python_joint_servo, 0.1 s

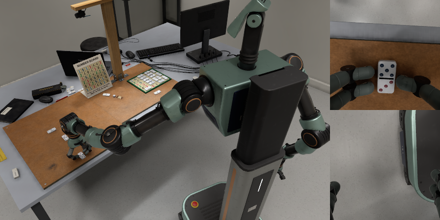R joints -46 10 78 14 -31 -89, 2 -309 447, 0 0 -100, 9 100 0, 126, tips 0 -75 146, 12 74 147, -12 74 147. L joints 5 61 61 62 -81 -96, 380 677 757, 0 0 -100, -34 94 0, 27, tips 0 23 129, 12 -21 131, -12 -21 131. Torso joints 656. Base. Camera -619 608 1793, 71 -29 -64, -40 -92 -3
right.servo_j([-0.809, 0.174, 1.355, 0.237, -0.549, -1.560])
right.gripper.move(0.126)
right.move_thumb(0.000, -0.075, 0.146)
right.move_index(0.012, 0.074, 0.147)
right.move_middle(-0.012, 0.074, 0.147)
left.servo_j([0.086, 1.073, 1.063, 1.090, -1.417, -1.672])
left.gripper.move(0.027)
left.move_thumb(0.000, 0.023, 0.129)
left.move_index(0.012, -0.021, 0.131)
left.move_middle(-0.012, -0.021, 0.131)
torso.move(0.656)
base.move(0.000, 0.000, 0.000)

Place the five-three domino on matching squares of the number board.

left.servo_j([0.085, 1.073, 1.063, 1.089, -1.415, -1.671])
left.gripper.move(0.024)
left.move_thumb(0.000, 0.020, 0.129)
left.move_index(0.012, -0.019, 0.131)
left.move_middle(-0.012, -0.019, 0.131)
